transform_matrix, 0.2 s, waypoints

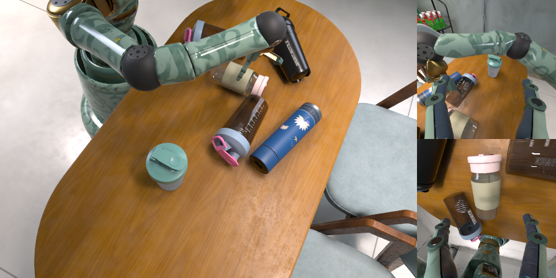R 488 -43 166, -21 24 -95, 2 -97 -25, 83, tips 0 -50 96, 0 49 97. L 375 -48 345, 33 -87 -37, -93 -36 -1, 83, tips 0 50 96, 0 -49 97. Camera 597 -544 794, -14 39 -91, 90 44 4
right matrix: 0.978 0.021 -0.210 0.488 0.072 -0.969 0.237 -0.043 -0.198 -0.247 -0.949 0.166; gripper: 0.083; thumb: 0.000 -0.050 0.096; index: 0.000 0.049 0.097
left matrix: 0.123 -0.934 0.334 0.375 -0.344 -0.356 -0.869 -0.048 0.931 -0.008 -0.365 0.345; gripper: 0.083; thumb: 0.000 0.050 0.096; index: 0.000 -0.049 0.097

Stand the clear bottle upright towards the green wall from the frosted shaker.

right matrix: 0.974 0.016 -0.227 0.487 0.064 -0.977 0.205 -0.033 -0.219 -0.214 -0.952 0.161
left matrix: 0.123 -0.934 0.335 0.375 -0.344 -0.356 -0.869 -0.048 0.931 -0.008 -0.365 0.345
